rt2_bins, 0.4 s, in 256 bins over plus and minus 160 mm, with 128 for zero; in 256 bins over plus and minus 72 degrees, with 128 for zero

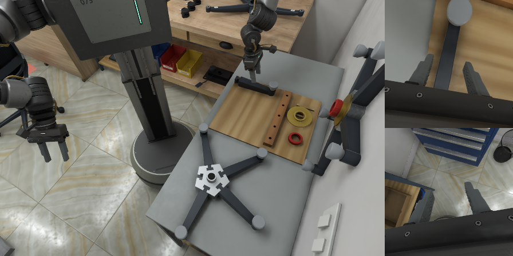R 413 -333 173, 55 -13 -82, -23 -97 0, 56. L 185 535 95, 19 20 -96, 74 -67 0, 54. Camera 896 90 884, -54 9 -83, 25 97 -7

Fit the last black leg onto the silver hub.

0 128 128 128 128 128 128 126 124 124 93 128 128 128 129
